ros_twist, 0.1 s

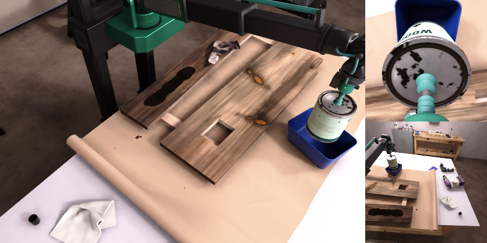R 981 -120 222, 0 0 -100, 0 -100 0, 0. Camera 1034 -892 885, -41 49 -77, 77 64 0

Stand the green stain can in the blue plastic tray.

twist: {linear: {x: 0.001, y: 0.000, z: -0.170}, angular: {x: 0.00, y: 0.00, z: 0.00}}
gripper: {position: 0.000}
